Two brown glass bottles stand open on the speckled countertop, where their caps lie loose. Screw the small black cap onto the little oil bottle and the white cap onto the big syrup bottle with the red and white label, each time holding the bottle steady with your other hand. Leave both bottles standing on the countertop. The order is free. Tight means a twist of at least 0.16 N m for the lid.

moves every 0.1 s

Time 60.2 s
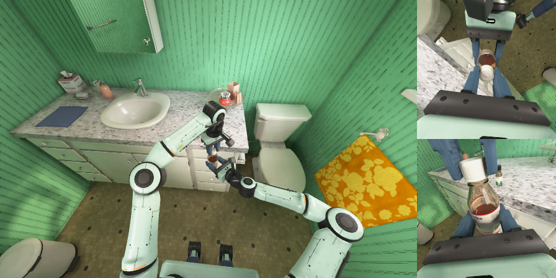C549 R503655351438526574577500564052e604630271 L504635348500600500412500453031e453599298

L500501499500568501500
L500500499500565501500
L500501500500557501500
L499501500500548501500
L499501499500540501500
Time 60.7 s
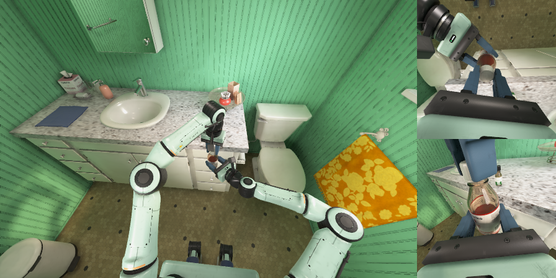C549 R503655351439526575577500564052e604630272 L504635348501600500407501537032e453601299

R500500499 L499501499500530501500
L500501499500519501500
hold
hold
hold
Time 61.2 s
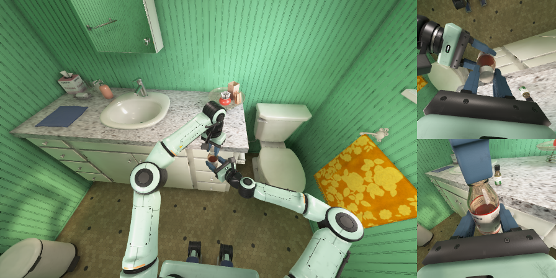C549 R503655351439526575578500563052e604629272 L504635348500600500416500555032e453601299

L500500500500502501522
hold
hold
hold
L500499500500499500500
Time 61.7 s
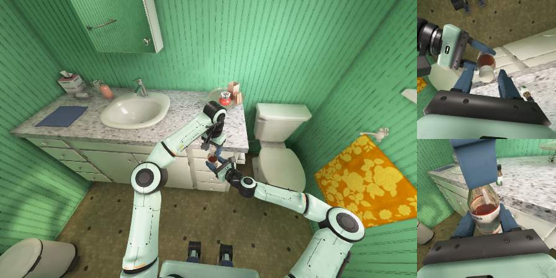C549 R503655351438526574577500564052e604629271 L504635348499600500417500556054e454601300

L500491500501490499500
L500482500503479497500
R500499500 L499473501505464494500
R500499501 L496470503507453492500
R500499508500501500500 L490476505508445488500
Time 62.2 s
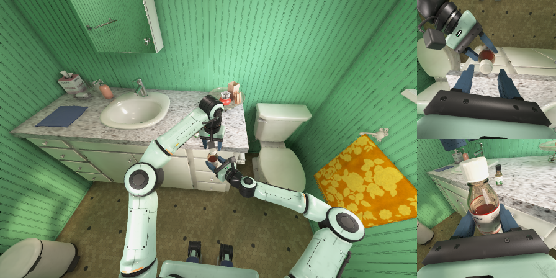C549 R503655351438526574577500564052e604629271 L504626349505600507401504515054e452597297

R500498519500503500500 L484485507509443485500
R500497533500504500500 L480494507509443482500
R500496545501506500500 L478498507508444479500
R500496552501507500500 L478499507506444476500
R500496555500507500500 L478500507505445473500
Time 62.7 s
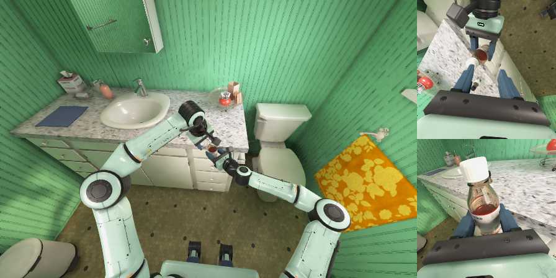C549 R503654368444526578581500558052e598628278 L495623352518594530429533438054e433589287

R500495556500507500500 L478500507503446471500
R501495556500507500500 L477500507502448469500
R501495555501508500500 L478500508501450466500
R501496555501508500500 L478500508500451464500
R500495555501507500500 L478500507498453461500
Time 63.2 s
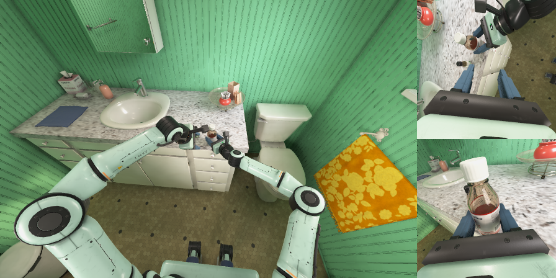C549 R503652392452526584587500549052e584627289 L485624356530581551512550414054e421579269

R500495555500507500500 L478500507497455459500
R501495555500507500500 L477501507495458457500e495485466
R501496554500508500500 L477502507495460456500e489494475
R501497547500507500500 L481501506496469463500e486500483
R500498537500505500500 L486501504497478473500
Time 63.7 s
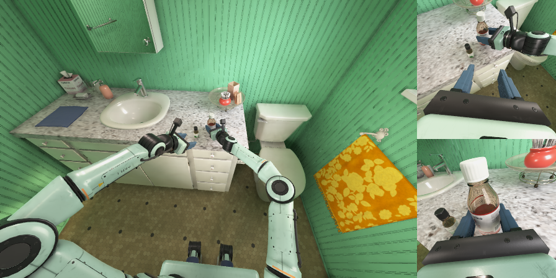C549 R503652413460526588591500541052e564625297 L477624358539564566576519437054e418573255

R501501529500504500500 L491500503498486482500
R501500525501504500500 L493500502498489486500
R501503520 L495500501498493491500
R500507514 L497500501499496495500
R500511507
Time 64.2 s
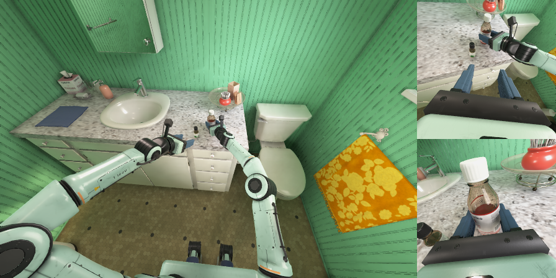C549 R503654424464526590593500537052e547625300 L474624359541558571587500450054e417573252

R501510503 L500500500
R501506501
hold
hold
hold
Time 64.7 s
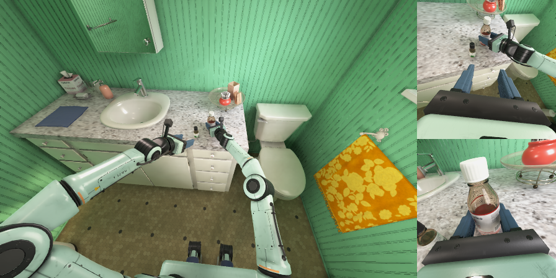C549 R503656424465526590593500537052e546628301 L474624359541558571587500450054e417573252

R500500500
hold
hold
hold
hold
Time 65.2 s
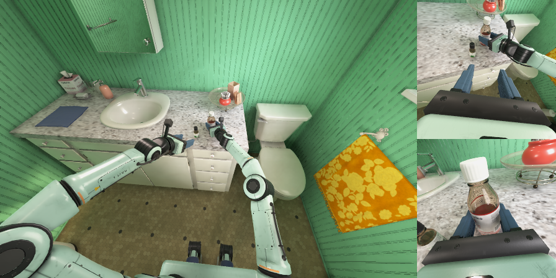C549 R503656424465526590593500537052e546628301 L474624359541558571587500450054e417573252

R500500500
R500501500
hold
R500501500500500500540
R500501500500500500540
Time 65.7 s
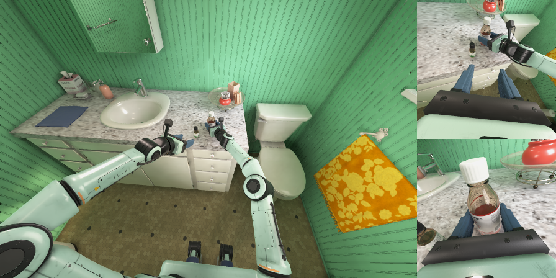C549 R503656424465526590593499537073e546629301 L474624359541558571587500450054e417573253

R500501500500500500537
hold
R501502499
R502504494499500500500
R505499488
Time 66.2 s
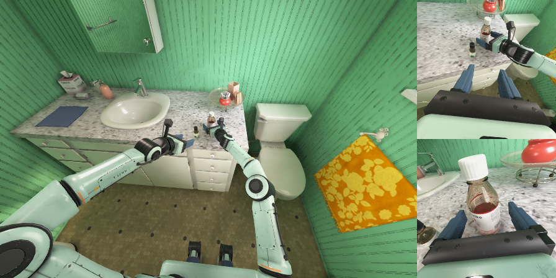C549 R504658423465526590593500537094e548629301 L474624359541558571587500450054e417573252

R506493483500500500500
R510487476
R512485467
R516481459499501500500
R517478454497502499500
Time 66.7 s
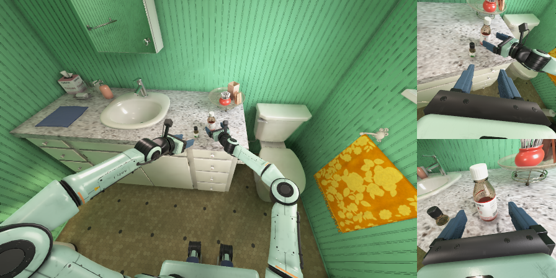C549 R508653412465526590593500536094e568629297 L474624359541558571587500450054e417573252

R518475452493503498500
R519473450489504497500e528445471
R520471449485506496500e518435466
R520471448483506495500
R518473452484506495500
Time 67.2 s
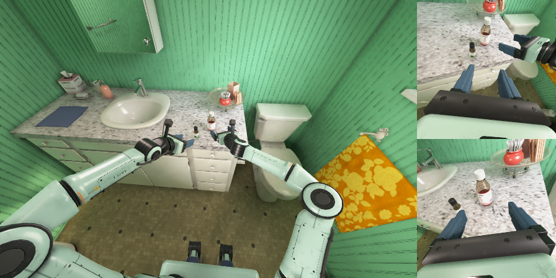C549 R517639389474543586596500529094e581606284 L474624359541558571587500450054e417573253

R516477459486505496500
R511486473490504497500
R506493486
hold
hold
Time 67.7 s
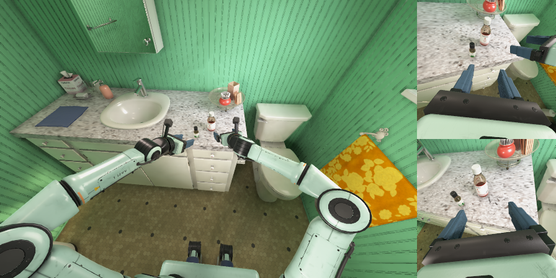C549 R520634379479553582597500525094e581593274 L474624359541558571587500450054e417573252

hold
hold
hold
hold
hold
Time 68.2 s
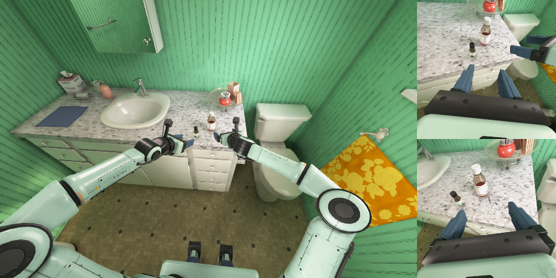C549 R520634379479553582597500525094e581593274 L474624359541558571587500450054e417573252

hold
hold
hold
hold
hold
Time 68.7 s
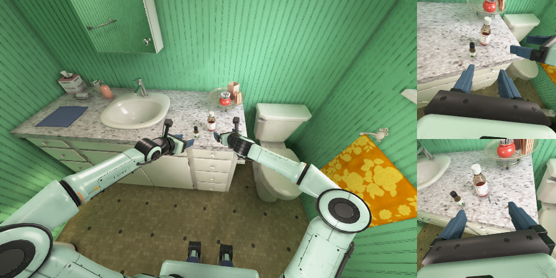C549 R520634379479553582597500525094e581593274 L474624359541558571587500450054e417573253

hold
hold
hold
hold
hold
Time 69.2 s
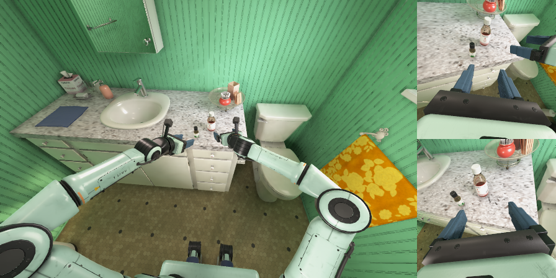C549 R520634379479553582597500525094e581593274 L474624359541558571587500450054e417573253

done
